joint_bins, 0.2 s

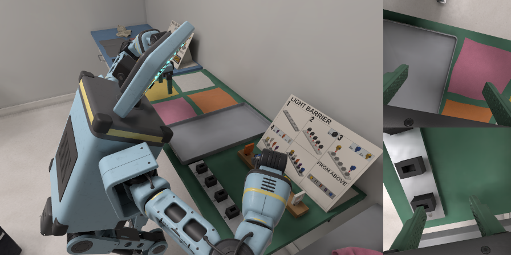R joints 125 78 -86 118 -85 97 -49, 422 -398 113, -2 0 -100, 100 -1 -2, 64. L joints 144 55 -72 126 -56 110 -101, 346 236 284, 1 0 -100, 1 100 0, 110. Torso joints 344. Base. Camera 4 -721 830, 35 70 -62, 89 -45 0

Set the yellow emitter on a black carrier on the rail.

132 110 126 110 129 130 128 148 128 128 128 128 128 128 128 255 128 128 128 128
